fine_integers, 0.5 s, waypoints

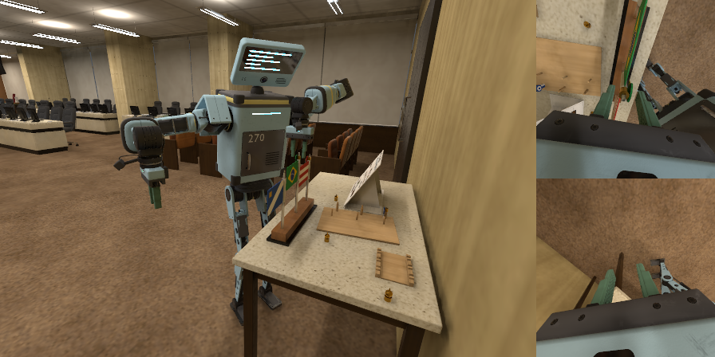R 357 -599 238, 0 0 -100, -100 -4 0, 38. L 353 1 330, -1 -1 -100, -86 -52 1, 38. Base. Camera 1180 -729 568, -78 54 -31, 56 83 2
35657,-59922,23849,-22612,21793,-43,3804,35256,102,32989,27255,-15357,-43,3756,0,0,0

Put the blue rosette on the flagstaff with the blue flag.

35656,-59910,23861,-22611,21791,-45,3804,35240,124,43691,27253,-15362,-29,4685,-6,-13,1
